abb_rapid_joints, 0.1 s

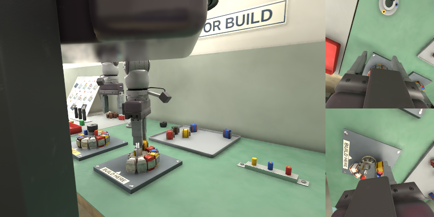R joints -27 44 42 104 0 -10 -56, 293 -71 69, 0 0 -100, 99 -13 0, 23. L joints -10 66 20 54 0 41 -9, 562 106 110, 0 0 -100, -32 -95 0, 71. Torso joints 852. Base. Camera -258 -197 259, 98 10 -17, 9 -100 -2
T_ROB_R: MoveAbsJ [-26.9,44.0,42.0,103.8,0.0,-9.9,-55.7], vmax, fine, tool0;
T_ROB_R: g_MoveTo 23.0;
T_ROB_L: MoveAbsJ [-9.5,65.5,20.3,53.5,-0.3,40.8,-8.9], vmax, fine, tool0;
T_ROB_L: g_MoveTo 71.2;
Set_torso [851.9];
Set_base [0.0,0.0,0.0];

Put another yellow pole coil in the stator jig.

T_ROB_R: MoveAbsJ [-27.0,45.2,42.2,102.8,0.0,-10.2,-55.6], vmax, fine, tool0;
T_ROB_R: g_MoveTo 14.0;
